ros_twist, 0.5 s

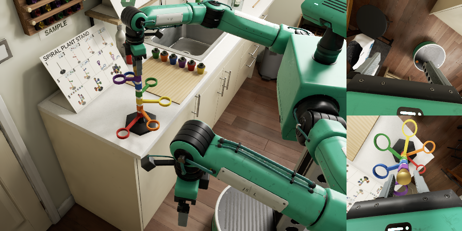R 713 -4 308, 0 0 -100, -55 84 0, 44. L 436 547 335, 0 0 -100, 0 -100 0, 110. Base. Camera 415 933 979, 11 -72 -69, -98 -18 3

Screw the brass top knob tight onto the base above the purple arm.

right_twist: {linear: {x: 0.001, y: 0.000, z: 0.000}, angular: {x: 0.00, y: 0.00, z: -0.29}}
right_gripper: {position: 0.000}
left_twist: {linear: {x: 0.000, y: 0.000, z: 0.000}, angular: {x: 0.00, y: 0.00, z: 0.00}}
left_gripper: {position: 0.110}
cmd_vel: {linear: {x: 0.000, y: 0.000}, angular: {z: 0.000}}
